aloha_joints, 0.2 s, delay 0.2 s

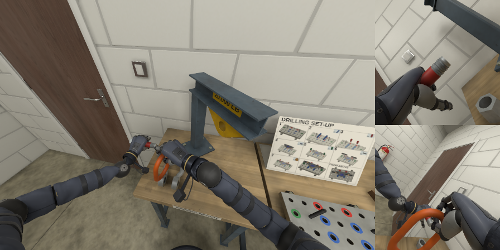R joints 27 14 -55 120 17 -40 16, 437 151 221, 38 59 -71, 38 60 70, 0, tips 20 37 109, 20 49 108, 6 45 65, -10 41 60, -22 40 54. L joints 29 57 -63 95 107 36 -56, 623 287 97, 82 -5 -57, -55 24 -80, 16, tips 26 -7 127, 20 -39 66, 5 -37 67, -10 -31 67, -20 -30 67. Torso joints 744. Base. Camera 137 11 645, 76 7 -64, 10 -100 0
[0.515, 0.993, -1.103, 1.661, 1.873, 0.620, -0.971, 0.17, 0.026, -0.007, 0.127, 0.020, -0.039, 0.066, 0.005, -0.037, 0.067, -0.010, -0.031, 0.067, -0.020, -0.030, 0.067, 0.476, 0.252, -0.953, 2.102, 0.295, -0.706, 0.286, 0.00, 0.020, 0.037, 0.109, 0.020, 0.049, 0.108, 0.006, 0.045, 0.065, -0.010, 0.041, 0.060, -0.022, 0.040, 0.054, 0.744, 0.000, 0.000, 0.000]

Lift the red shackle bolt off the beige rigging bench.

[0.516, 1.006, -1.102, 1.683, 1.919, 0.609, -1.002, 0.15, 0.027, -0.010, 0.127, 0.020, -0.041, 0.059, 0.005, -0.039, 0.058, -0.010, -0.033, 0.061, -0.019, -0.031, 0.061, 0.514, 0.318, -0.974, 2.106, 0.389, -0.649, 0.261, 0.00, 0.022, 0.064, 0.089, 0.024, 0.030, 0.090, 0.006, 0.044, 0.066, -0.010, 0.041, 0.059, -0.022, 0.041, 0.053, 0.745, 0.000, 0.000, 0.000]
